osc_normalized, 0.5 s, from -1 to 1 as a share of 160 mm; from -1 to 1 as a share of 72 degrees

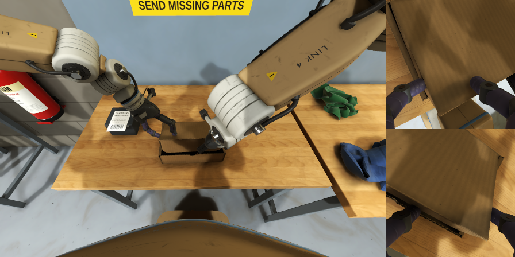R 369 -71 122, 41 1 -91, 50 -84 22, 77, tips 0 -44 146, 0 50 147. L 388 95 147, -5 -43 -90, -16 -89 43, 52, tips 0 31 146, 0 -37 147. Base. Head 0 53. Camera 96 1 559, 60 0 -80, 0 -100 0

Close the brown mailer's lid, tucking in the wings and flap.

[-0.006, -0.001, -0.020, -0.021, 0.009, -0.013, 0.01, 0.000, -0.006, 0.005, 0.000, -0.027, -0.006, -0.012, -0.005, -0.016, -0.002, -0.021, -0.003, 0.43, 0.000, 0.000, 0.000, 0.000, 0.033, -0.008, 0.000, 0.000, 0.000, 0.000, 0.000]
